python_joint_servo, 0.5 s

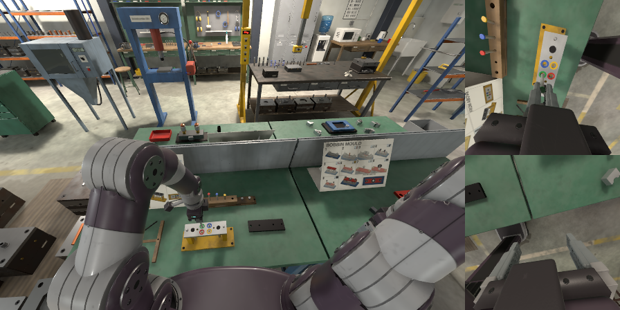R joints 60 14 21 105 0 40 -60, 239 -500 258, 0 0 -100, 0 -100 0, 94. L joints -12 7 30 119 0 23 -74, 340 127 207, 1 0 -100, -100 -7 -1, 12. Torso joints 829. Base. Camera 24 -3 860, 72 -1 -69, -2 -100 0
right.servo_j([1.049, 0.243, 0.363, 1.838, -0.001, 0.699, -1.049])
right.gripper.move(0.094)
left.servo_j([-0.211, 0.127, 0.523, 2.079, 0.008, 0.404, -1.298])
left.gripper.move(0.012)
torso.move(0.829)
base.move(0.000, 0.000, 0.000)

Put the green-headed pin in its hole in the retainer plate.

left.servo_j([-0.212, 0.141, 0.537, 2.076, 0.008, 0.378, -1.297])
left.gripper.move(0.000)
